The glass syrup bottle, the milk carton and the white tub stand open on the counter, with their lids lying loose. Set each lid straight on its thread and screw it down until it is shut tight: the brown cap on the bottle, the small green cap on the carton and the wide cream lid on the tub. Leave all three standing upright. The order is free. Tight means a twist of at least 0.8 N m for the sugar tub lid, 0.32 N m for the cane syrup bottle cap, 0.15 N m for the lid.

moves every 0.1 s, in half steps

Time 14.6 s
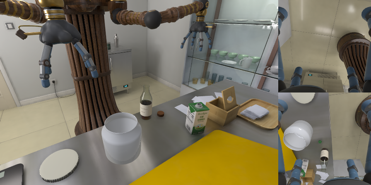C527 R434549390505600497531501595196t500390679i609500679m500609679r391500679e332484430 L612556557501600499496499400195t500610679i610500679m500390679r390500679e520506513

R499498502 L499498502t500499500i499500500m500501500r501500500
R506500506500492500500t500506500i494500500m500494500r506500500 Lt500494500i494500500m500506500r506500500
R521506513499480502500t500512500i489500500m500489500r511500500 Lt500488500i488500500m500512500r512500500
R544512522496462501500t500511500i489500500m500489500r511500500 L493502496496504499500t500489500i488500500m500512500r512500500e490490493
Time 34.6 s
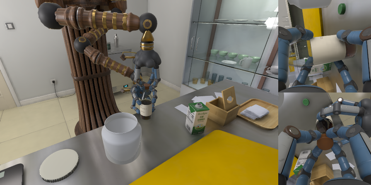C527 R508579424500600500567500574032t500475677i525493676m508527678r474506677e405500439 L508611426520525405427568503083t500550678i549502678m498448679r449496679e404544514

R499498502500478500500t500499500i501500500m501501500r500501500 Li501500500m500499500r499500500
R501496504500476500500t500499500i502500500m500501500r499500500 Lt500501500i501499500m501498500r498501500
R501498504498482499500t500498499i501500499m499501499r499500499 Lt500502500i502498500m501498500r498501500
R501498504t500498499i502500499m500502499r498500499 Lt500503500i502498500m501497500r497502500
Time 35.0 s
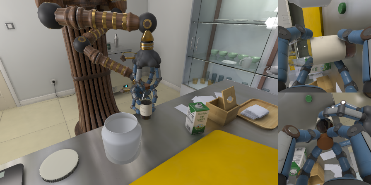C527 R508579424500600500555500583038t500472677i528493676m508529678r471506677e405500439 L508611426521525406427568501088t500553679i552502678m497446679r446496679e403544514

R501498504499498502500t500491501i509503501m497509500r491498500 Lt500509500i510498500m502492499r491503500
Rt500491502i509505502m494509501r489495501 Lt500515500i518498500m502487499r484504500
R501496504500500500500t500492502i508505502m494507501 Lt500516500i520499501m502485500r484502500
Ri504504501m495503501r496497501 Li512499501m501489500r489501500
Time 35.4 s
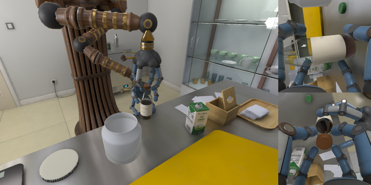C527 R508579424500600500555500583056t500463679i537498678m502538678r461501678e405500439 L508611426522525405427568501118t500569679i570500679m500432679r431500679e403544514

R499482502
R499460502 Lt500501500
R499448504r501499500
R501452504
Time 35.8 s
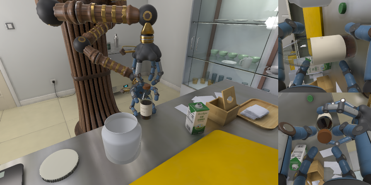C527 R508572424500600500555500583057t500462679i538499678m500539679r461501678e405496439 L508611426522524405427568501124t500572679i572500679m500428679r428500679e403544514

R501464502
L501498502
hold
hold
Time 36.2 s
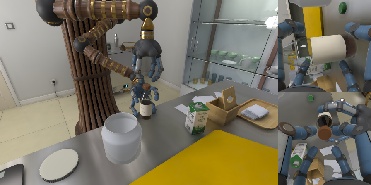C527 R508568424500600500555500583057t500462679i538499678m500539679r462500678e405494439 L508611426522524405427568501124t500572679i572500679m500428679r428500679e403544514

R501498504
hold
hold
R503498505
hold
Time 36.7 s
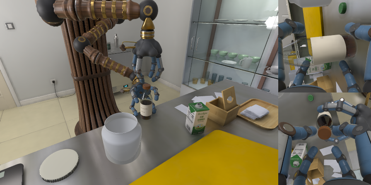C527 R509568424500600500555500583057t500462679i538499678m500539679r462500678e405494439 L508611426522524405427568501124t500572679i572500679m500428679r428500679e403544514

hold
hold
R496494499500488500500t500503500i497501500m500496500r504500500 L498492514t500501500i501500500m500499500
R490488493500472500500t500505498i494501498m500493497r506500498 L494486525
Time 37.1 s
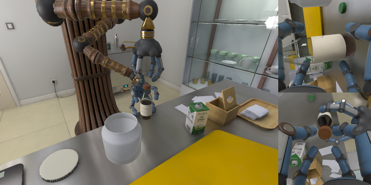C527 R508567423500600500549500587054t500464679i536500678m500537679r463500678e405494439 L508610427522525405427568501124t500572679i572500679m500428679r428500679e403544515

R479484481500452500500t500502500i499500500m500498500r501500500 L493476544e484494504
R471482470500434500500t500503499i497500499m500496499r503500499 L495470559e482492505
R466486460500422500500t500508497i489500496m500489496r511500496 L504472568e488498505
R465490458500418500500t500501500i500500501m500499500r500500501 L513476573502502501500e501508502
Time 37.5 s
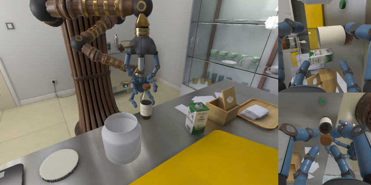C527 R502564416500600500499500600039t500470676i529500676m500529676r471500676e400493437 L507604440522525406427568501125t500572679i572500679m500428679r428500679e398542516

R464502460500416500500t500504499i494500498m500494498r506500498 L534484567e523518494
R469512465498414499500t500495502i506500503m500507503r494500503 L556490549504502499500e546526485
R473522471498414499500t500496502 L575494529504504499500e568528475
R481536480500414500500 L589496502506504502500e590526467
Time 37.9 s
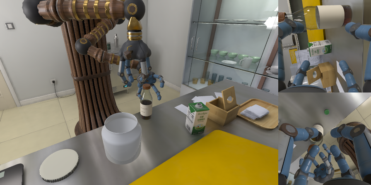C527 R495568408500600500438500579048t500466679i533500678m500533678r467500678e394495434 L520602449520528406427568505125t500573679i572500679m500428679r428500679e406547514

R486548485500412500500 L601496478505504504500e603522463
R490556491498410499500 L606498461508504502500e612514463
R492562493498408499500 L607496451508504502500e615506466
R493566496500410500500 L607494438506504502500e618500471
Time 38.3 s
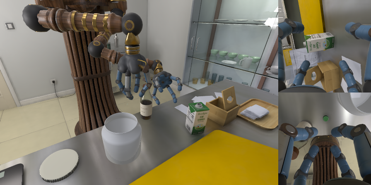C527 R493581405500600500402500521050t500465679i534500679m500535678r466500679e392502433 L543602438515534407426566512125t500573679i572500679m500428679r428500679e429550506

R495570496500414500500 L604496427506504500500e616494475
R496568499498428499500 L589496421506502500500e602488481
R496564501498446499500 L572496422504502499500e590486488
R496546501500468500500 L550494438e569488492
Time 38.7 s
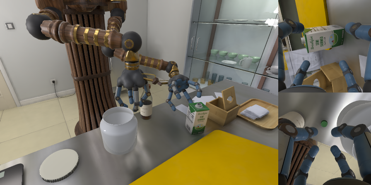C527 R492596404500600500404500472050t500465679i534500679m500535678r466500679e392510433 L562603421512537408426566517125t500573679i572500679m500428679r428500679e452548502

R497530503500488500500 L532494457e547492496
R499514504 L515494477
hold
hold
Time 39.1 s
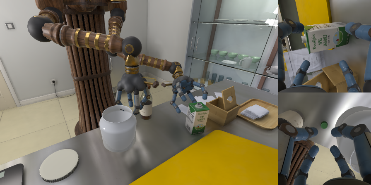C527 R492599404500600500405500469050t500465679i534500679m499534678r466500679e392513434 L565602417513537408426566516125t500573679i572500679m500428679r428500679e457546501

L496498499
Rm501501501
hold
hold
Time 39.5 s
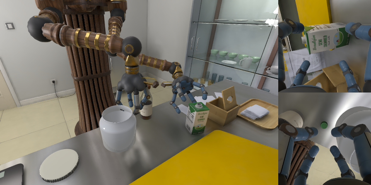C527 R492599404500600500405500470050t500465679i534500679m499535679r466500679e392513434 L565602416513537408426566516125t500573679i572500679m500428679r428500679e457546501

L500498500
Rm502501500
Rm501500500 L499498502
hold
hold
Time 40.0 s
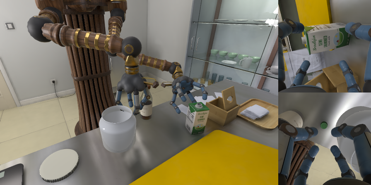C527 R492599404500600500405500470050t500465679i534500679m500535679r466500679e392513434 L565602416513537408426566516125t500573679i572500679m500428679r428500679e457546501

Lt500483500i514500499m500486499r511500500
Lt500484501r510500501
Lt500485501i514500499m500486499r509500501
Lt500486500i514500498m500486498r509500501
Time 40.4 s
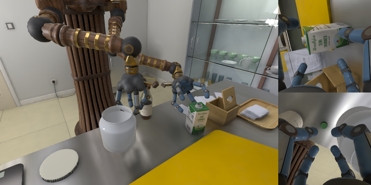C527 R492599404500600500405500470050t500465679i534500679m500535679r466500679e392513434 L565602416513537408426566516122t500555680i587500678m500413678r438500680e457546501

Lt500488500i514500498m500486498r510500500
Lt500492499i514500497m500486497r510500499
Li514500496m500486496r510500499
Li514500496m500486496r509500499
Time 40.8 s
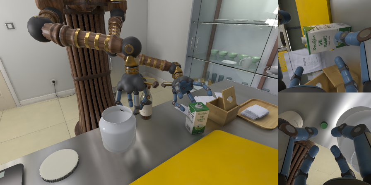C527 R492599404500600500405500470050t500465679i534500679m500535679r466500679e392513434 L565602416513537408426566516129t500545679i604500675m500396674r450500679e457546501

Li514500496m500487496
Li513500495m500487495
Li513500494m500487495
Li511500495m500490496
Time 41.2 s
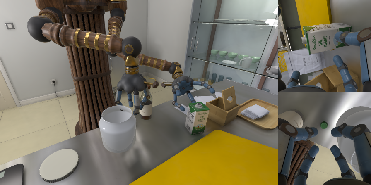C527 R492599404500600500405500470050t500465679i534500679m500535679r466500679e392513434 L565602416513537408426566516146t500545679i620500669m500380669r454500679e457546501

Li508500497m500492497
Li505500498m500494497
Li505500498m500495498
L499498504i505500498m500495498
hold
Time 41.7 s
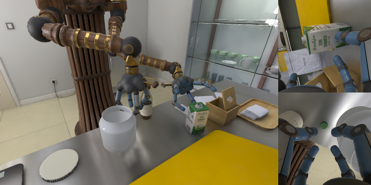C527 R492599404500600500405500470050t500465679i534500679m500535679r466500679e392513434 L565602416513537408426566516153t500545679i629500666m500372666r454500679e457546501

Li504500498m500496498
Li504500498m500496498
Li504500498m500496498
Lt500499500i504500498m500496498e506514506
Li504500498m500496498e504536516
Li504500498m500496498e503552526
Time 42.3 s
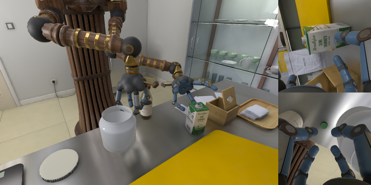C527 R492599404500600500405500470050t500465679i534500679m500535679r466500679e392513434 L565602416513537408426566516159t500544679i635500663m500365663r454500679e456550503

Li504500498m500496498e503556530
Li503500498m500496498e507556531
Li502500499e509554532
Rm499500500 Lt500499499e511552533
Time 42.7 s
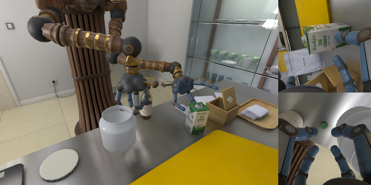C527 R492599404500600500405500469050t500465679i534500679m501535679r466500679e392513434 L565602416513538408426565516163t500544679i638500662m500361661r454500679e456562509

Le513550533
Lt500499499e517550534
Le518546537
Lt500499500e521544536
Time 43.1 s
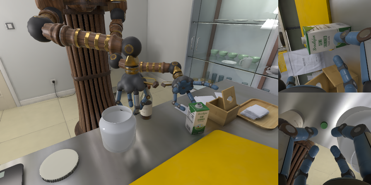C527 R492599404500600500405500469050t500465679i534500679m500535679r466500679e392513434 L565602416513538408426565516162t500543677i639500661m500361661r454500679e457572517

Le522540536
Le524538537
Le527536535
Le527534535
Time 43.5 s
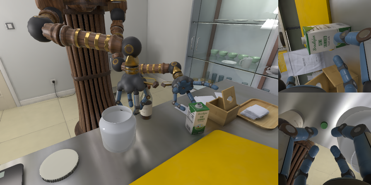C527 R492599404500600500405500469050t500465679i534500679m500535679r466500679e392513434 L565602416513538408426565516161t500542678i639500661m500361661r454500679e461581525

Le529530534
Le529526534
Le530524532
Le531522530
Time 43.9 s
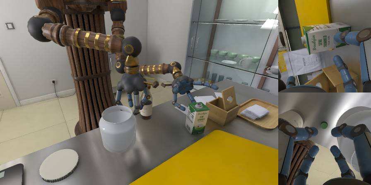C527 R492599404500600500405500469050t500465679i534500679m500535679r466500679e392513434 L565602416513538408426566516161t500542678i639500661m500361661r454500679e466588534

Le531520528
Rt500498500i503500500m500502500r497500500 L499496504e529518528
R499488504t500492500i509500500m500508500r492500500 L493486508500500500500e520514523
R500474506t500487500i514500500m500513500r486500500 L485470514e506508514
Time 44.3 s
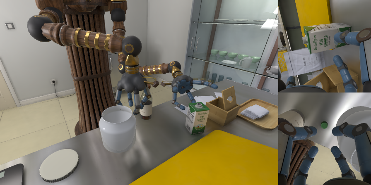C527 R492598404500600500405500469059t500460679i539500679m500539679r461500679e392513434 L564600417513538409426565516161t500542678i639500661m500361661r454500679e470593540

R503454509t500484500i517500500m500517500r483500500 L472446525500500500500
R501438509500498500500t500483500i518500500m500518500r482500500 L461426532502500501500
R491428501500494500500t500482500i518500500m500519500r482500500 L454408540504500501500
R478424489498488499500t500482500i519500500m500519500r481500500 L447396544504500501500
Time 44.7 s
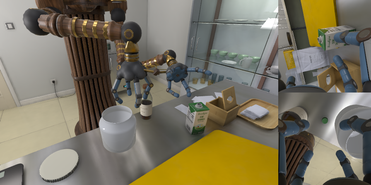C527 R491584405500600499406500466103t500438679i560500679m500561679r440500679e391506433 L555583425514540409426565517161t500542678i639500661m500361661r454500679e467595544

R455432470495482496500t500482500i519500500m500519500r481500500 L439398542506500502500
R432448450489474495500t500483500i519500500m500518500r481500500 L430408537508500502500e476492482
R412468433480468490500t500484500i517500500m500517500r483500500 L416428529510500503500
R401480426473466486500 L400448520511500504500
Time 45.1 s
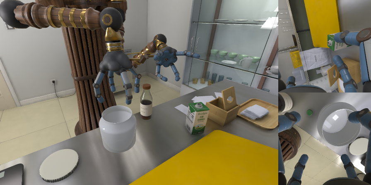C527 R476575392508599488415500447147t500416679i583500679m500583680r417500679e373499428 L539566432514545412424562520161t500542678i639500661m500361661r454500679e461596543

R394490422472464487500 L386470511514498502500
R394496422475464492500 L375488504516498501500
R399498421489466503500 L372496501518498501500
R401500420504466514500 L372498501518498503500e448496499
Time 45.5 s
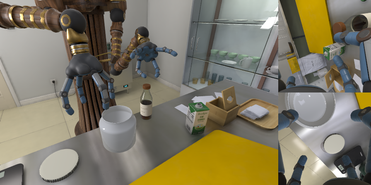C527 R453574374515597479433494426153t500414679i586500679m500586679r414500679e347497427 L511563433515555418423559526161t500542678i639500661m500361661r454500679e451597545

R409504420516466522500 L379504499516498503500e448496499
R415514424524466524500 L387512495516498503500e454496501
R424534433523464522500 L399530490514498502500
R431556444516464515500 L412550481512498502500
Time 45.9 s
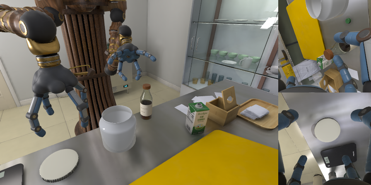C527 R434580357503600497457499410153t500414679i586500679m500586679r414500679e350500426 L487569431516564425422555530161t500542678i639500661m500361661r454500679e441598548

R443582455510468509500 L429574472510498501500
R454598465503470505500 L442592465506500502500
R467596477497476503500 L453606463506500502500
R479580487497482503500 L460610461504498501500
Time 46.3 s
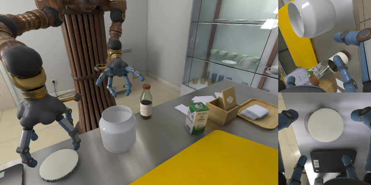C527 R424600350500600501476501403153t500414679i586500679m500586679r414500679e355511427 L475590422516568429421552532161t500542678i639500661m500361661r454500679e439601555

R489556495498490501500 L462600466
R498534501 L469586472501500502500e493504510
R499514504 L477562480
R501502504 L485538487500500500500
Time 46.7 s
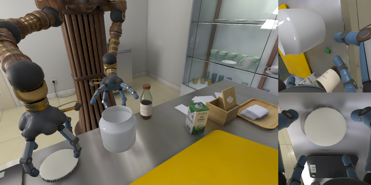C527 R423607349500600500479500402153t500414679i586500679m500586679r414500679e356516427 L469606417516570430420551532161t500542678i639500661m500361661r454500679e438603558

L495518496
hold
L501498502
hold
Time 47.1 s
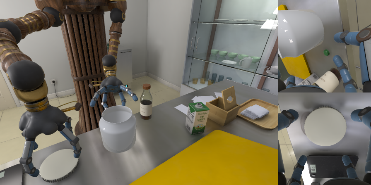C527 R424607349500600500479500402153t500414679i586500679m500586679r414500679e356516427 L468609416517569430420551532161t500542678i639500661m500361661r454500679e438603559

hold
hold
R501510502
R501526502
R501546502
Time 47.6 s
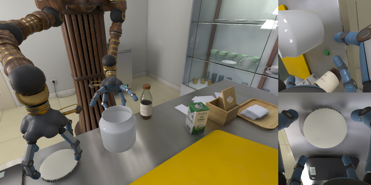C527 R424611349500600500479500402153t500414679i586500679m500586679r414500679e357517428 L468609416517569430420551532161t500542678i639500661m500361661r454500679e438603559

R501560502
R503558503
R501544504
R501526504
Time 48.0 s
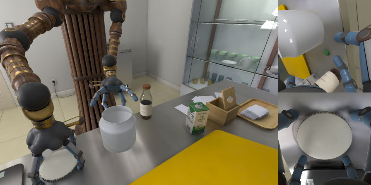C527 R424623349500600500479500402153t500414679i586500679m500586679r414500679e362524429 L468609416517569430420551532161t500542678i639500661m500361661r454500679e438603559

R499512504
hold
hold
Rm500501499
hold
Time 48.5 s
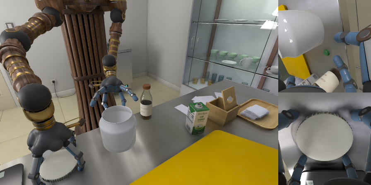C527 R424624349500600500479500402153t500414679i586500679m500586679r414500679e362525429 L468609416517569430420551532161t500542678i639500661m500361661r454500679e438603559

Rt500504500i497500500m500499500r502500500
Rt500510499i491500500m500492500r508500500
Rt500511499i488500500m500487500r512500500
Rt500508500i487500500m500488500r512500500
Rt500505500i487500500m500488500r512500500
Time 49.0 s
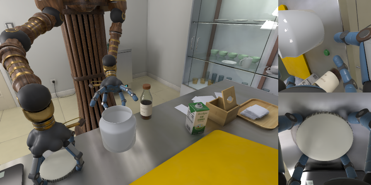C527 R424624349500600500479500402132t500424679i577500678m500576679r422500679e362525429 L468609416517569430420551532161t500542678i639500661m500361661r454500679e438603559

Rt500504500i489500500m500495500r511500500
Rt500493500i499500500m500499500r501500500
Rt500502500i486500499m501486499r514500499
Rt500513499i472500496m501472496r528500496
Rt500524498i461501493m500462493r538501493
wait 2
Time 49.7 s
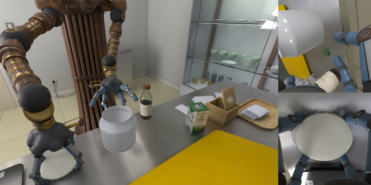C527 R424624348500600500479500402126t500425679i573498678m499571678r427499678e362525429 L468609416517569430420551532161t500542678i639500661m500361661r454500679e438603559

R500488506m501465493r537501493 L502504492
R502474507 L505508483
R506444506 L509514469
R512418510500498500500 L513522458
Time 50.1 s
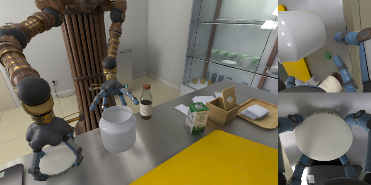C527 R425616349500600500479500402126t500425679i573498678m499571678r427499678e360522428 L470612410517570430420551532161t500542678i639500661m500361661r454500679e438601556

R519392512 L515526452
R525378514 L513526452
R531370516502498501500 L513520458
R532368518502496501500 L509516469
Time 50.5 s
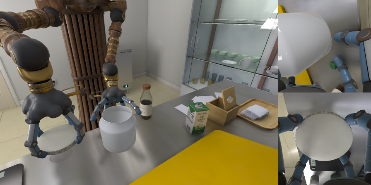C527 R430590351500600499481499402126t500425679i573498678m499571678r427499678e357508427 L472618399516570430420551532161t500542678i639500661m500361661r454500679e438597547

R534366519 L506510481
R534368519502498501500 L503504490
R530380518 L501500498
R524398516500498500500 Lr501501501
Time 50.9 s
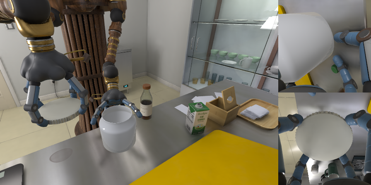C527 R437563355500600500483500402126t500425679i573498678m499571678r427499678e360493427 L473619397516570430420551532161t500542678i639500661m500361661r455499678e438596545

R517426512
R512454508i463503493r537502493
R507478504
Lr499502500
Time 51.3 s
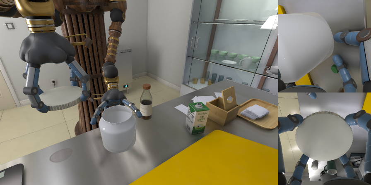C527 R439555355500600500483500401126t500425679i573499678m499571678r427499678e362488428 L473619397517569430420551532161t500542678i639500661m500361661r456500679e438596545

Lr498502500
Lr497502499
Li492500506m500505504r497501500
Li489500507m500511507r499500500
Li487500508m500513508
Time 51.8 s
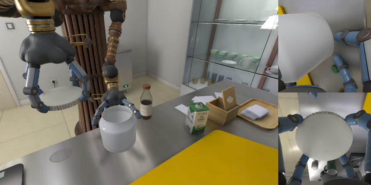C527 R439555355500600500483500401126t500425679i573499678m499571678r427499678e362488428 L473619397517569430420551532154t500542678i631500667m500368666r456500678e438596545

Li487500508m500513508
Li487500507m500513507r499500501
Lt500501500i487500506m500513506
Li486500506m500514506r497500502
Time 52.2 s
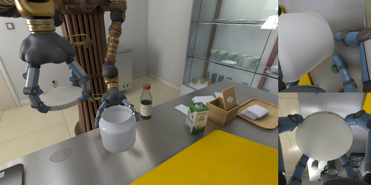C527 R439555355500600500483500401126t500425679i573499678m499571678r427499678e362488428 L473619397517569430420551532142t500542678i618501674m499381673r456500679e438596545

Lt500502501i486500505m501514505
Ri463504493m502464493 Lt500502501i486498505m502514505
Lm504513505
Li489496504m505511504r500500499
Lr501500498
Lr502500498
R503498505 L501502502
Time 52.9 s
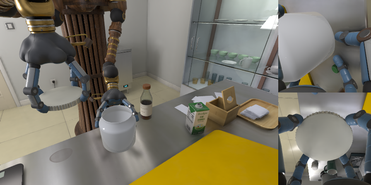C527 R439555355500600500483500401126t500426679i573499678m499571678r427499678e363488428 L473618397517569429420551532140t500544679i615502675m498384674r455500678e438596545

R514502510500498500500 L501502498
R528506517 L499502491
R551514526 L498502485
R573522535500498500500 L498502480
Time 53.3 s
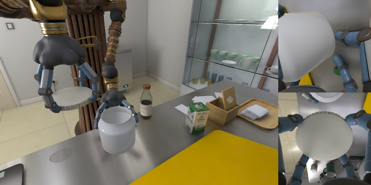C527 R448558359500600500484500401126t500426679i573499678m499571678r427499678e367489428 L472618394517569429420552531140t500544679i615503675m498384674r456500678e438595544

R593530545 L496500478
R602534548500498500500 L496500478
R597530546 L496500484
R580526541498498499500 L497500489
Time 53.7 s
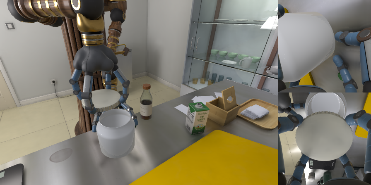C527 R469565369500600501485501401126t500426679i573499678m499571678r427499678e383493430 L472618390517569429420551531140t500544679i615503675m498385674r456500678e437592540

R556516530498498499500
R534508519
R515502511i462505493
hold
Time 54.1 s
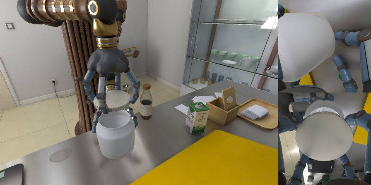C527 R475567372500600500486500401126t500426679i573499678m499571678r427499678e390495432 L472618389517569429420551531140t500544679i615503675m498385674r456500678e437591539

R501498504
hold
R501500504 L499502502
R501508504500496500500
